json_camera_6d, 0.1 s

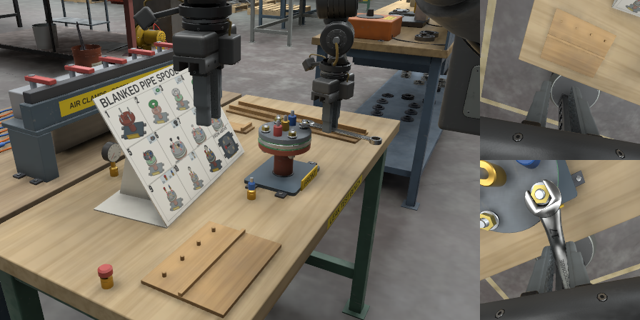R 214 -81 1093, 1 90 43, 66 -32 68, 17. L -46 -68 668, 0 91 42, 36 -39 85, 24. Base. Camera 541, 0 -91 -42
{"right": {"position": [0.214, -0.081, 1.093], "rotation": [-0.749, -0.279, 0.601, 0.662, -0.324, 0.676], "gripper": 0.017}, "left": {"position": [-0.046, -0.068, 0.668], "rotation": [-0.935, -0.150, 0.323, 0.356, -0.395, 0.847], "gripper": 0.024}, "base": [0.000, 0.000, 0.000]}

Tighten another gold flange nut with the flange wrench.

{"right": {"position": [0.207, -0.078, 1.085], "rotation": [-0.636, -0.325, 0.700, 0.771, -0.276, 0.573], "gripper": 0.000}, "left": {"position": [-0.046, -0.067, 0.668], "rotation": [-0.935, -0.150, 0.322, 0.356, -0.395, 0.847], "gripper": 0.024}, "base": [0.000, 0.000, 0.000]}
